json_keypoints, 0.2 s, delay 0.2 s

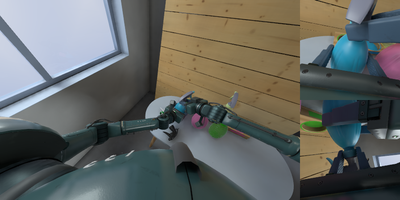R 554 -70 141, 69 53 -49, -61 80 1, 31. L 558 -70 72, 83 -47 -30, -49 -87 1, 80. Base. Camera 107 21 581, 67 18 -72, 26 -97 0
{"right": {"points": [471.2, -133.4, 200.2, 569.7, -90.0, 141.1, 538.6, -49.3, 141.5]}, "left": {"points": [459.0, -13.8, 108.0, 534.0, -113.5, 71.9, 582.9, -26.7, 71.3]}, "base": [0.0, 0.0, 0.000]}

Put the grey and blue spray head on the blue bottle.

{"right": {"points": [471.3, -133.3, 200.2, 575.4, -97.5, 140.9, 532.9, -41.6, 141.5]}, "left": {"points": [458.9, -13.8, 108.0, 535.1, -111.5, 72.2, 581.8, -28.7, 71.4]}}
